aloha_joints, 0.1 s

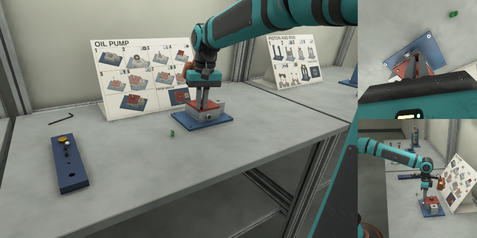R joints 32 -3 110 0 73 7, 528 -290 76, 0 1 -100, 63 78 1, 9. Camera 120 297 375, 59 -67 -45, -74 -67 3
[0.559, -0.058, 1.921, 0.007, 1.280, 0.116, 0.08]

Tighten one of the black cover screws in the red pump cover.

[0.557, -0.059, 1.923, 0.005, 1.274, 0.715, 0.00]
